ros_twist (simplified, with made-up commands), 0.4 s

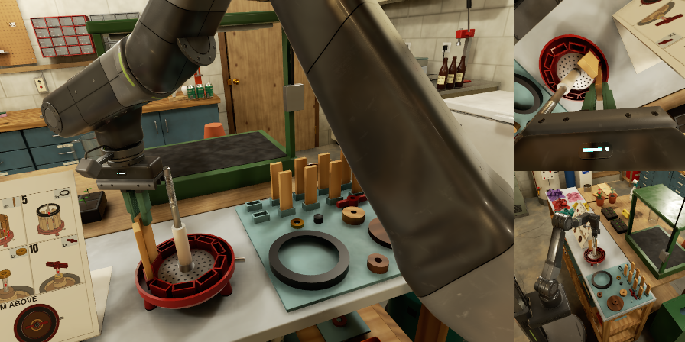R 545 362 161, 0 0 -100, 43 90 0, 11. Base. Camera -14 273 471, 88 -24 -41, -29 -96 -7

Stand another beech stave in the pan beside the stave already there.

twist: {linear: {x: 0.000, y: 0.000, z: 0.000}, angular: {x: 0.00, y: 0.00, z: 0.00}}
gripper: {position: 0.029}
cmd_vel: {linear: {x: 0.000, y: 0.000}, angular: {z: 0.000}}
